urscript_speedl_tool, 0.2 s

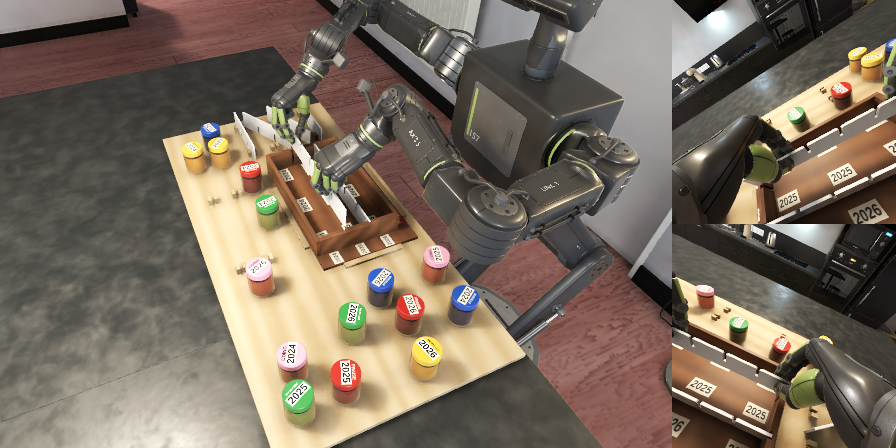R -95 646 939, 4 95 -30, -90 -9 -42, 0, tips 15 39 124, 24 53 126, 6 53 124, -10 42 56, -22 42 51. L -14 644 761, -16 98 11, 91 10 41, 0, tips 15 -39 124, 24 -53 126, 6 -54 125, -10 -43 56, -22 -42 51. Base. Camera 759, 0 70 71, 100 0 0

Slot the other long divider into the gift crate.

speedl(in_tool([-0.003, 0.000, 0.016, 0.02, 0.06, 0.02]), a=5) # right
rq_move(255) # right
set_thumb([0.000, 0.000, 0.000]) # right
set_index([0.000, 0.000, 0.000]) # right
set_middle([0.000, 0.000, 0.000]) # right
set_ring([0.000, 0.000, 0.000]) # right
set_little([0.000, 0.000, 0.000]) # right
speedl(in_tool([-0.003, 0.000, 0.005, -0.07, -0.06, -0.01]), a=5) # left
rq_move(255) # left
set_thumb([0.000, 0.000, 0.000]) # left
set_index([0.000, 0.000, 0.000]) # left
set_middle([0.000, 0.000, 0.000]) # left
set_ring([0.000, 0.000, 0.000]) # left
set_little([0.000, 0.000, 0.000]) # left
set_base([0.000, 0.000, 0.00])
